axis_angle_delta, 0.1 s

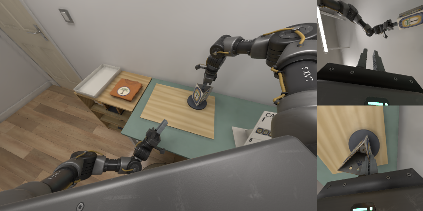R 588 -441 153, 0 0 -100, 86 -51 0, 1. L 361 -101 180, 45 -71 55, 72 -8 -69, 18. Base. Camera 121 -15 687, 57 -12 -81, -21 -98 0

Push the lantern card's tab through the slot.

right position: 0.0 0.0 -0.5; rotation: 0.39 -0.92 -0.05 0.1; gripper: 0.0
left position: 0.0 0.0 0.0
